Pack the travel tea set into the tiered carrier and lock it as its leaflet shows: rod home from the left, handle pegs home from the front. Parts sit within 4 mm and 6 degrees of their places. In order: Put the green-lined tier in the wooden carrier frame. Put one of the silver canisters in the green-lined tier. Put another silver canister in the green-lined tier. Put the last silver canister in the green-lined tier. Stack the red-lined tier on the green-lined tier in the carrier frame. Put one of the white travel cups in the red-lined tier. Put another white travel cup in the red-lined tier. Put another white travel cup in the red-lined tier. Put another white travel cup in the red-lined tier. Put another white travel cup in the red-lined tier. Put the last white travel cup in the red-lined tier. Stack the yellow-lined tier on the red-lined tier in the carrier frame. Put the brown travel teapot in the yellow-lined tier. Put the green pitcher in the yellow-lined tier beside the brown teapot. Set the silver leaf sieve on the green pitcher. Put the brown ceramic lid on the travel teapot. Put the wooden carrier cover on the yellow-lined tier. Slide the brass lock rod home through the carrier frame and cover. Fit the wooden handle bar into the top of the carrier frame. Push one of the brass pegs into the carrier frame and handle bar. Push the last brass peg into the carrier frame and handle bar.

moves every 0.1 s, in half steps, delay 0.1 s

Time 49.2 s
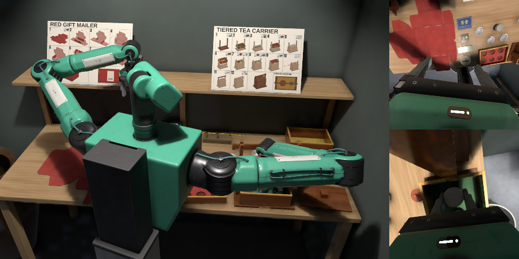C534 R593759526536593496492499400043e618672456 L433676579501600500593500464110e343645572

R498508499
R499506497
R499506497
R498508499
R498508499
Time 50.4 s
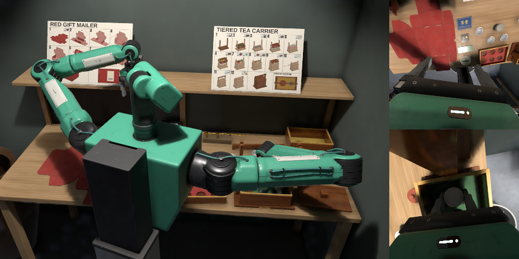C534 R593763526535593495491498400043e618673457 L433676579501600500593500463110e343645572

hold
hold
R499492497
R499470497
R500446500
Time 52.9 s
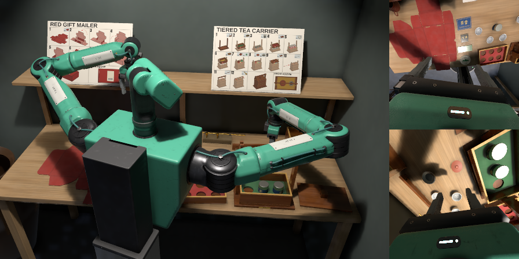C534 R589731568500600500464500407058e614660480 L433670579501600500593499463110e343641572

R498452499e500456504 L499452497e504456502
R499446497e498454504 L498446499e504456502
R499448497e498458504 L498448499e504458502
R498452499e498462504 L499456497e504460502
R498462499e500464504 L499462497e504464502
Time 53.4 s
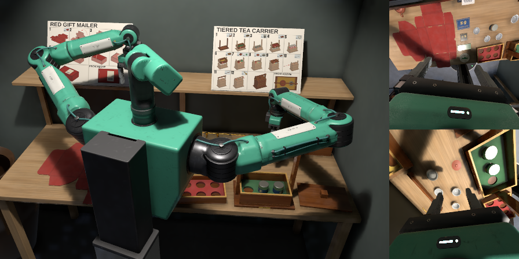C534 R589719568500600500464500407058e614649479 L433658579501600500593500463110e343629572

R499464497e500466504 L499464497e501466503
R499460497e500462504 L498460499e501462503
R499456497e500458504 L499456497e502458501
R498460499e499462506 L497462496e502462501
R498460499e500464504 L497460496e503464504
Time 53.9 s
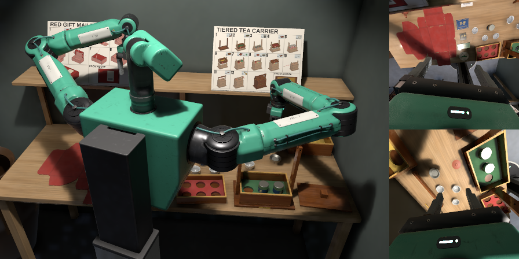C534 R589708568500600500464500407058e614638479 L433647579501600500593500464110e343619572

R499454497e500458504 L498456499e503458504
R499452497e498454504 L498452499e504454502
R499458497e500458504 L499458497e502458501
R498460499e499460506 L499460497e504460502
R498460499e499460506 L499460497e503460504
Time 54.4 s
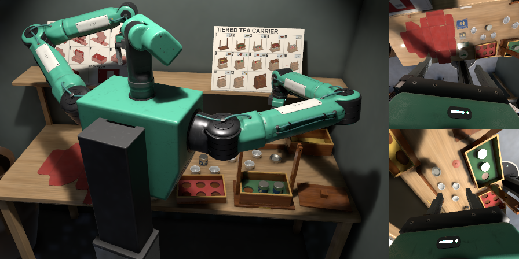C534 R589696568500600500464500407058e614627479 L433635579501600500593500464110e343607572

R498454499e500458504 L499454497e504458502
R499454497e498460504 L499456497e504460502
R499462497e500464504 L497464496e501464503
R499462497e500462504 L497462496e501462503
R499454497e500458504 L498454499e504456502
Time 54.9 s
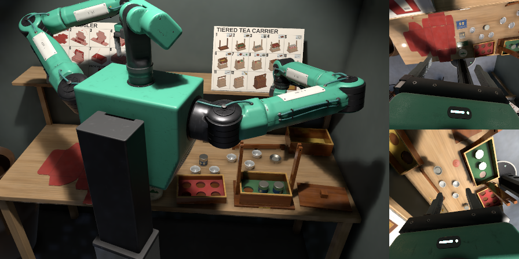C534 R589687568500600500464500407058e614616479 L433626579501600500593500464110e343596572

R499452497e498456504 L498452499e504456502
R499458497e499460506 L499458497e504460502
R498462499e499462506 L499462497e503464504
R498458499e499460506 L499460497e503460504
R498456499e499458506 L497458496e502458501
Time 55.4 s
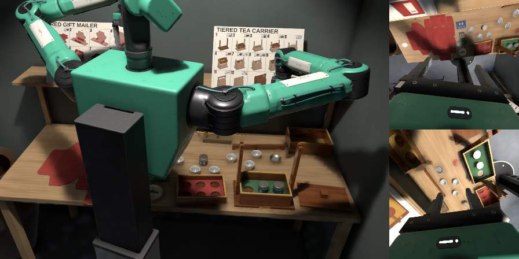C534 R589674568500600500464500407058e614605479 L433613579501600500593500463110e343585573

R499458497e500460504 L497460496e502460501
R497468496e499464506 L497468496e501464503
R497476496e499472506 L499476497e501472503
R498486499e498486508 L498486499
hold
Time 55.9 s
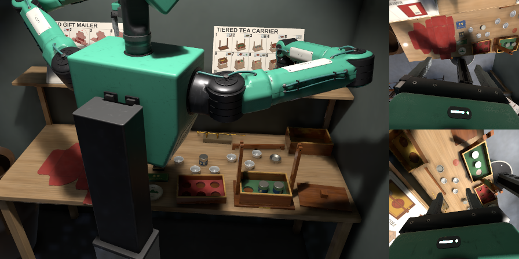C534 R589668568500600500464500407058e614596480 L433607579501600500593500464110e343577572

hold
hold
hold
hold
B499507504
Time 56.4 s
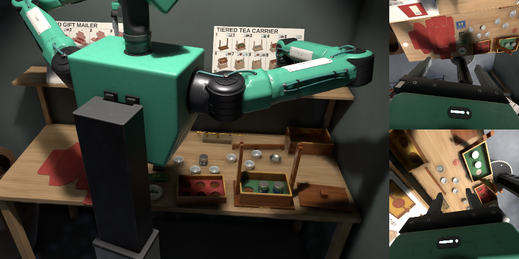C534 R589668568500600500464500407058e614596480 L433607579501600500593500464110e343577572

L499498497 B495520513
B491535522
B489546529
B487551533
B487550532
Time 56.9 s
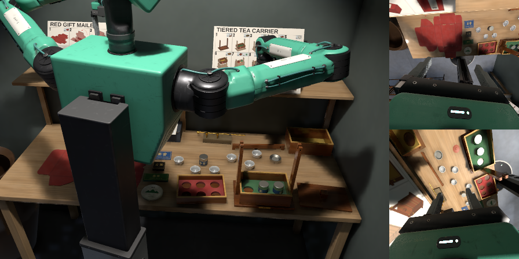C534 R554668583500600500474500403058e592596496 L397608579501600500596499473110e313577564

B489543528
B493531520
B496515510
hold
hold
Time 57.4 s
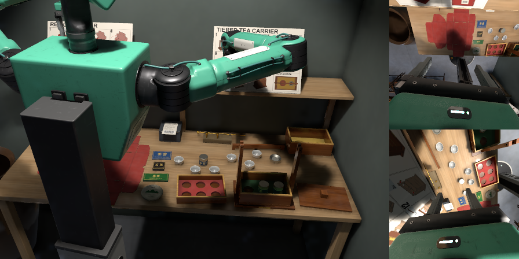C534 R538668589500600500478500402058e576597505 L382607577501600500597499477110e295576558

hold
hold
hold
hold
hold
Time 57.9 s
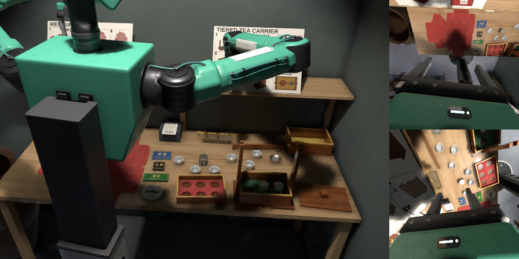C534 R538668589500600500478500402058e576596505 L381607577501600500597499477110e294577557

hold
R494526486500518500512
R479554471500538500500
R465578459499554502500
R457594457501566503500
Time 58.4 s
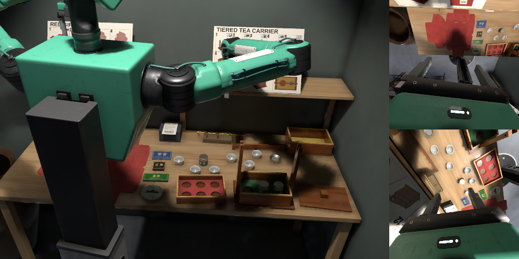C534 R533681582499600499449499414070e576600504 L383607577501600500597500477110e294577558

R456608456500572504500e496538512
R456610460500574504500
R457610466500576504500
R455612469501576507500
R458612477501578507500e484554525
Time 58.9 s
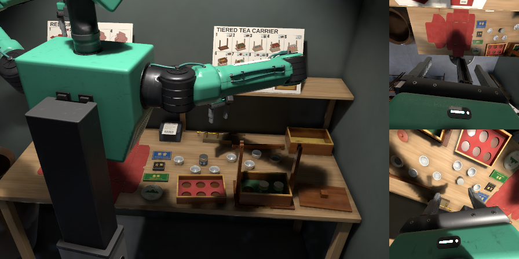C534 R523709574496600499408496460070e575613508 L383607577501600500597499477110e295577558

R458612489501578507500
R458614507501578507500
R461614522498576508500
R463610535498572508500e451576549
R468602539499566506500e448570547
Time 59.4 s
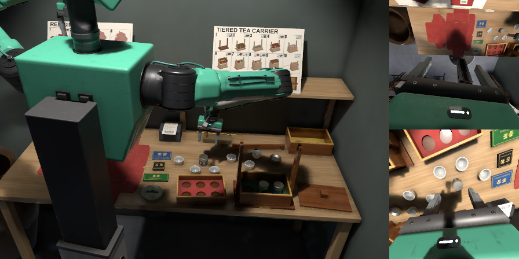C534 R512742578490599502407490536070e566631518 L383607577501600500597500477110e294577558

R475576534498550504500
R482552525499536502500
R492524514502520501500
hold
L500498496
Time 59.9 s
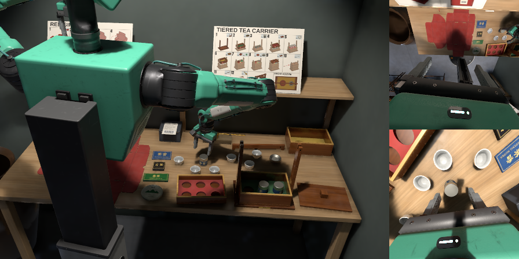C534 R509753583490599504418489556070e559640523 L382607577501600500597499477110e294577558

hold
hold
hold
hold
hold
R504514497493500501500
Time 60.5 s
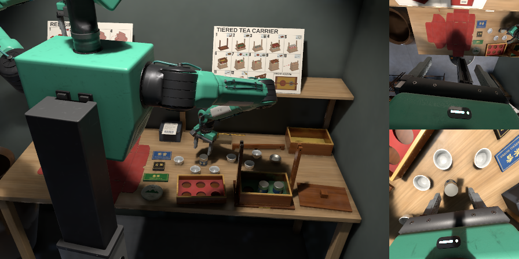C534 R509752583490599504418489556070e559640523 L382607577501600500597499477110e294577558

R508530498486498501500
R506538497483498502500
R505536498483500502500
R501536498486500501500
R501532498487500500500
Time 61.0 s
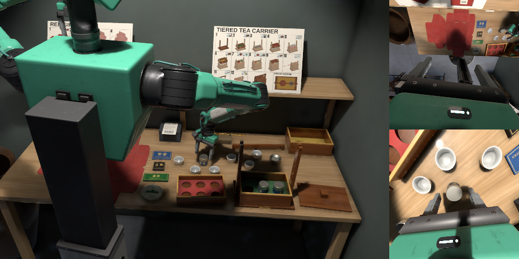C534 R510763583488599488417496556070e551647527 L382607577501600500597500477110e294577558

R500530496487500500500
R499526497490500502500
R501516498495500502500
hold
R501498498
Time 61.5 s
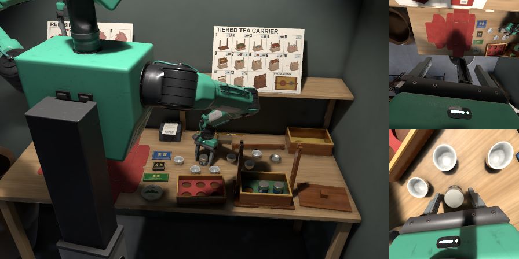C534 R510768583487597482417499556070e546653529 L382607577501600500597499477110e294577558

R501498498500500500468
R501498498
hold
hold
hold
R501498498501500498492
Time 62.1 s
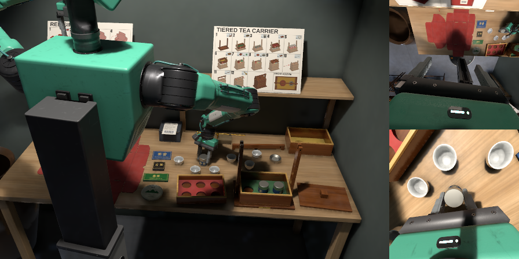C534 R510768583487597481417500556043e546653529 L382607577501600500597499477110e294577558

hold
hold
R503466495500502500500
R513436489500504500500
R542428468499510502500
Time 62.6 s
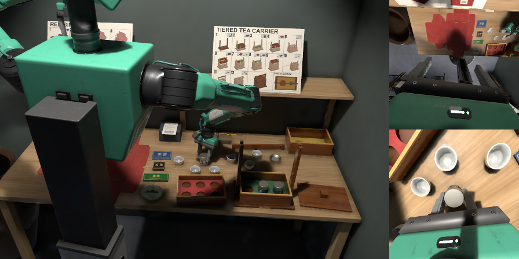C534 R511761582488598482418500558042e550648528 L382607578501600500597499477110e294577558

R569436444499518502500
R589444427497524501500e580448427
R593450423496526503500e572452421
R594456421496526503500e564458414
R596460418496528500500
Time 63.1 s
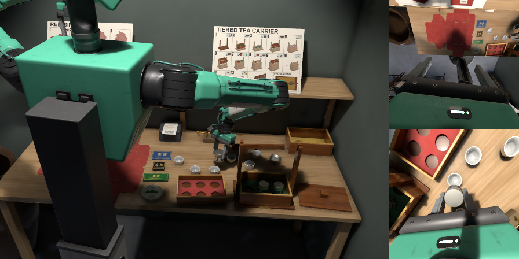C534 R536746562482597484434500575042e571634508 L383607577501600500597500477110e294577558

R595466417496528500500
R595472412497530501500
R589486407499532502500
R577506403499536502504
R546542411501540498500
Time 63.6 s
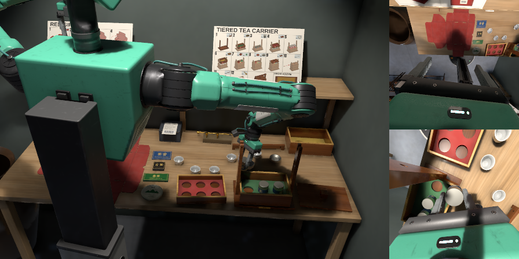C534 R558742541477597488457501590042e582626481 L383607577501600500597500477110e294577558

R516572424502542496500
R496572448502534496500e497520494
R489554469501524498500
R490528485501512498500
hold
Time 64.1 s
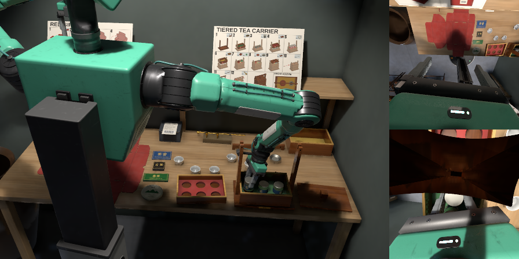C534 R559758529478597495483501598042e582630477 L383607577500600500597500477110e294577558

hold
hold
R498498499
hold
hold
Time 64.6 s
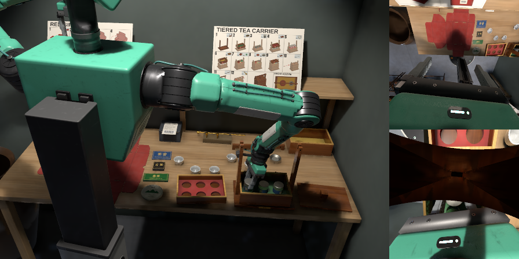C534 R559758528478597495482501598042e582630477 L383607577501600500597500477110e294577558

hold
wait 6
R498500499
R498502499502500501500
R496506498
R496508498
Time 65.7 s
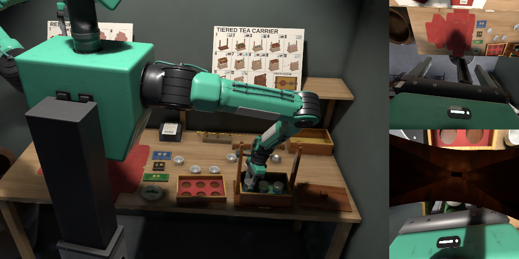C534 R559758529477597495482500598042e581631477 L383607577501600500597500477110e294577558

R496510498
R496510500
R496506500
R498498499
R496498498
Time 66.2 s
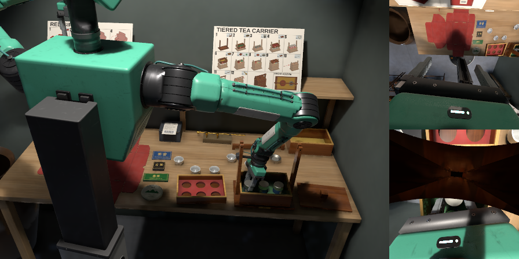C534 R559761528477597495482501598042e581632478 L383607577501600500597500477110e294577558

hold
hold
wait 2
R496498500500500500516
hold
hold
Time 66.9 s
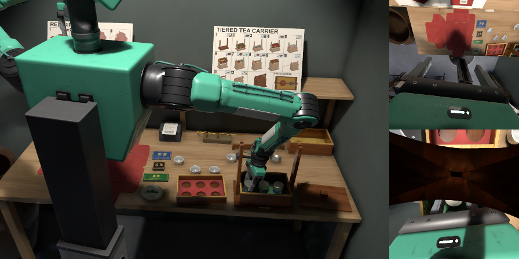C534 R559761529477597495482501598058e581632478 L383607577501600500597500477110e294577558

hold
hold
R499480497
R499452497
R501432512501490498500
R504430531502472496500
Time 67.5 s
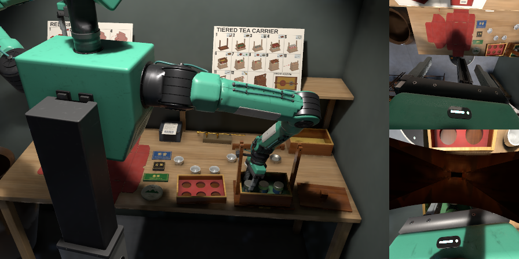C534 R559754529478597495482501598058e582627474 L383607577500600500597500477110e294577558

R505446555502450496500
R508476574502432496500
R506494582503424495500
R504498582504420493500e479516582
R494494570506420494500e479508573
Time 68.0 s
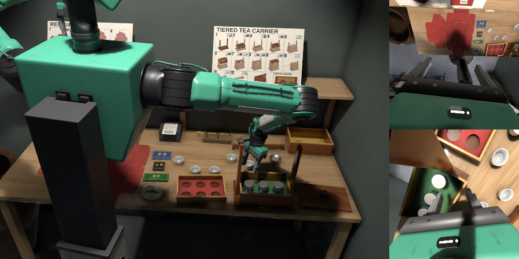C534 R561746549487598487427499568058e580629488 L383607578500600500597500477110e294577558

R481490553505420496500
R463486535506420497500
R448482520506422497472
R435480506505420498500
R424480493506420501500
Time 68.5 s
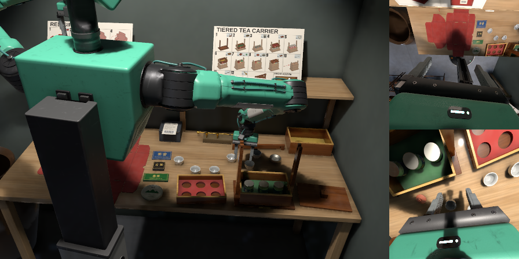C534 R550743558500599488400500500035e577629498 L383607577501600500597500477110e294577558

R419486486506422501500e494494520
R415494484506420501500e490496527
R415506484505420503500e486506531
R417516485504422505500e482514533
R417526485504422505500e476522540
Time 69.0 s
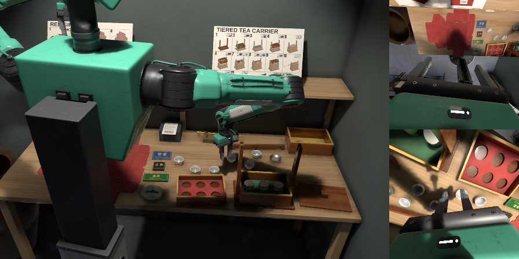C534 R528743554504600495427499432030e574629504 L382607577501600500597500477110e294577558

R422534485503422504500e472526544
R423540483502422505500e468526547
R424540484503424506500e466524547
R435534486504436505500
R451526490503452504500
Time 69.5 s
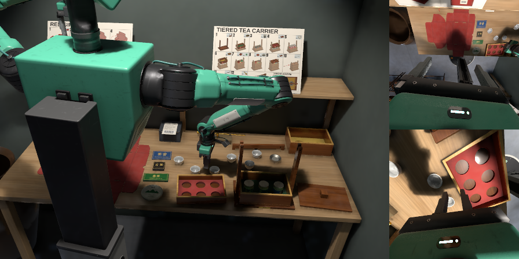C534 R508753550501600500488500401030e566635516 L382607577501600500597500477110e294577558

R470514493501472503500
R488504496500490500500
R497500496500498500500
hold
R501498498
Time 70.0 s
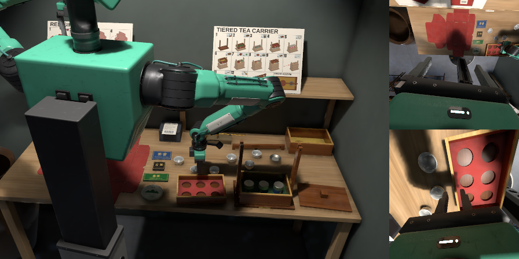C534 R505755550500600500501500400030e564637518 L382607577501600500597500477110e294577558

hold
hold
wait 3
R504500497
hold
hold
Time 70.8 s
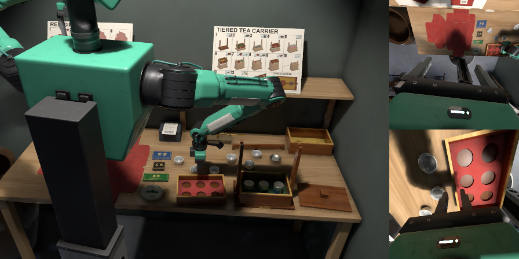C534 R505755550500600500501500400030e564637518 L382607577501600500597500477110e294577558

R499500497
R503516495
R508534493
R508542493499502502500
R505542496
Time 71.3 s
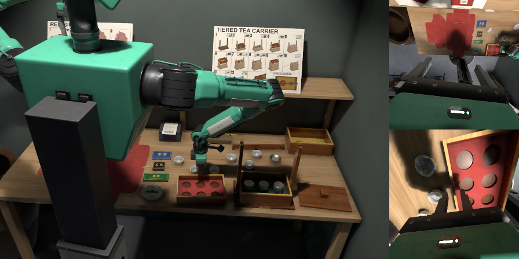C534 R506761549500600500500500400030e563640517 L382607577501600500597499477110e294577558

R502538496
R499530497
R499518497
hold
hold
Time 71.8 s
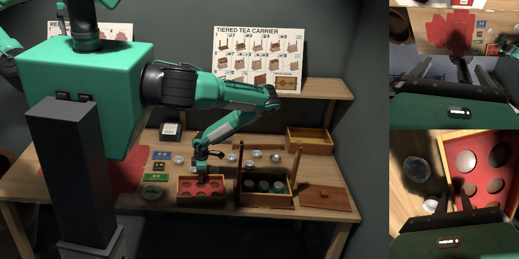C534 R507768549499600500500500400030e560645518 L382607577501600500597499477110e294577558

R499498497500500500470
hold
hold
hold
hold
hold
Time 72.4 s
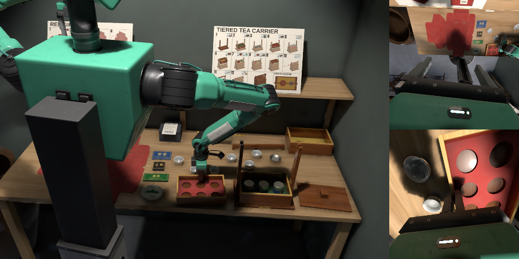C534 R506768549499600499500499400007e560645518 L382607577501600500597500477110e294577558

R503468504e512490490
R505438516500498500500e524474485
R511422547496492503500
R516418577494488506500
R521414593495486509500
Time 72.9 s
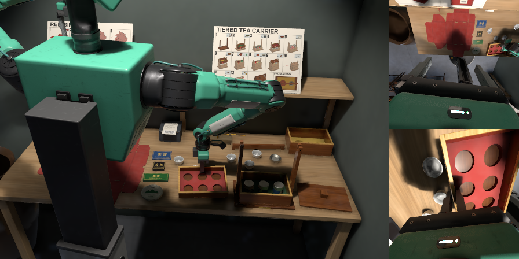C534 R509751561496600498506498400015e564636518 L382607577501600500597500477110e294577558

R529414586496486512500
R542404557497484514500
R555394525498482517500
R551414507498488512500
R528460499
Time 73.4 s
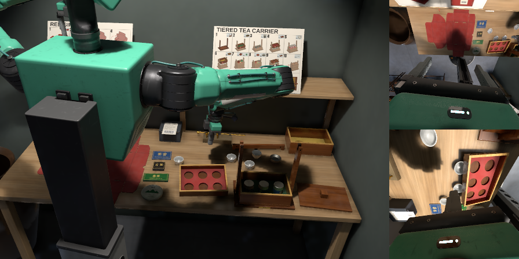C534 R520728572485599494519497402000e571622512 L383607577501600500597500477110e294577558

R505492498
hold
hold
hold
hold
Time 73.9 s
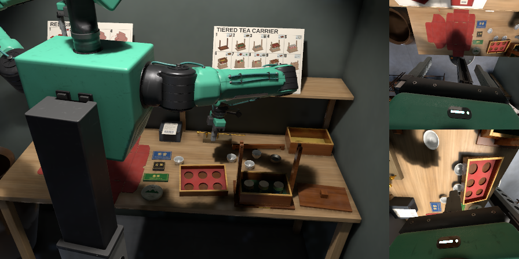C534 R520728572485599494519497402000e572622512 L382607577501600500597499477110e294577558

R490512485506504497530
R480530473513508493500
R469548461518512492500
R461556454524516490500
R458560450525518491500
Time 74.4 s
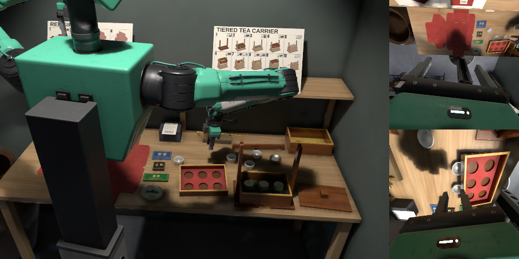C534 R513740563493599510509510401030e572627510 L382607577501600500597500477110e294577558

R461552454523516492500
R469540465517512493500
R477528476514508496500
R490512488508504498500
R497502494
